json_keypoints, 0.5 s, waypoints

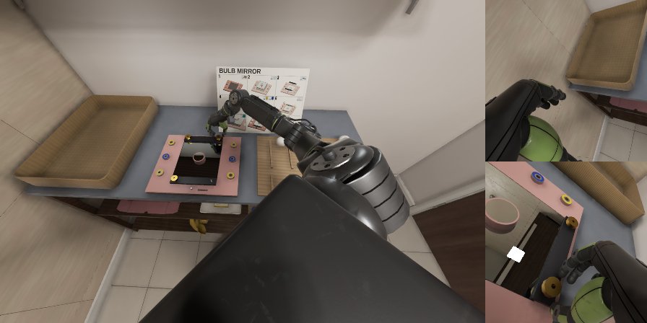R 561 -356 46, 0 1 -100, 78 63 0, 34, tips 15 22 124, 24 72 125, 6 71 125, -10 41 63, -22 40 57. L 441 273 450, 0 0 -100, -100 0 0, 96, tips 15 12 123, 21 -106 124, 4 -106 125, -13 -107 122, -28 -104 102. Base. Head -44 55. Camera 74 -50 619, 41 -40 -82, -69 -72 0
{"right": {"points": [561.5, -356.8, 165.9, 540.4, -373.1, 45.8, 582.3, -339.1, 45.9], "thumb": [14.8, 22.5, 124.2], "index": [23.9, 71.7, 125.2], "middle": [5.8, 71.1, 125.1], "ring": [-9.8, 41.2, 63.1], "little": [-21.9, 40.2, 57.2]}, "left": {"points": [441.3, 272.9, 570.3, 383.1, 272.8, 450.4, 499.1, 272.8, 450.2], "thumb": [15.1, 12.0, 123.1], "index": [21.1, -105.7, 124.2], "middle": [4.0, -106.2, 125.3], "ring": [-12.5, -106.9, 121.5], "little": [-28.1, -104.4, 102.2]}, "base": [0.0, 0.0, 0.000], "head": [-0.768, 0.961]}

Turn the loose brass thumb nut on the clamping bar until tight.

{"right": {"points": [533.9, -333.1, 165.3, 513.3, -349.2, 45.3, 554.3, -315.8, 45.4], "thumb": [15.7, 23.5, 124.4], "index": [24.0, 71.3, 125.1], "middle": [5.8, 70.8, 125.1], "ring": [-9.7, 40.1, 65.9], "little": [-21.4, 39.8, 58.4]}, "head": [-0.765, 0.961]}
